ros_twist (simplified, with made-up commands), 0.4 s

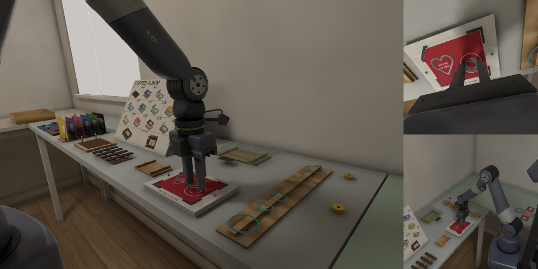R 442 -149 36, 0 0 -100, -27 -96 0, 29. Base. Camera 18 -438 284, 82 51 -25, 51 -86 -6

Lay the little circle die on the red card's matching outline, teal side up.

twist: {linear: {x: -0.002, y: -0.002, z: -0.019}, angular: {x: 0.00, y: 0.00, z: 0.00}}
gripper: {position: 0.027}
cmd_vel: {linear: {x: 0.000, y: 0.000}, angular: {z: 0.000}}
